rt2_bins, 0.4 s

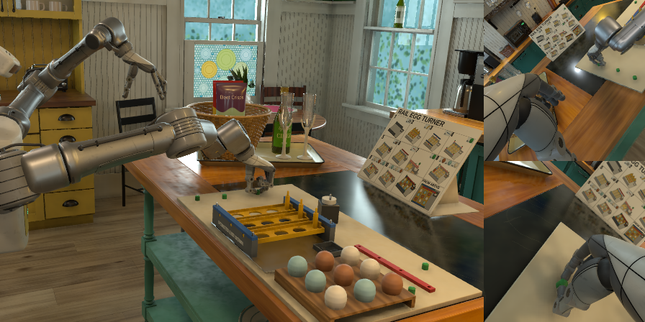R 829 50 19, 0 0 -100, 100 1 0, 0, tips 18 38 121, 20 63 123, 7 47 78, -11 44 69. L 543 361 295, 0 0 -100, -94 34 0, 104, tips 9 10 133, 25 -112 135, 6 -113 135, -11 -113 131. Base. Camera 55 -1334 561, 44 86 -27, 89 -44 4

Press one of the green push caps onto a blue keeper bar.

0 128 123 145 128 128 128 255 129 132 126 129 125 126 128 128 126 128 128 126 128 128 128 128 128 128 0 128 128 128 128 128 128 128 128 128 128 128 128 128 128 128
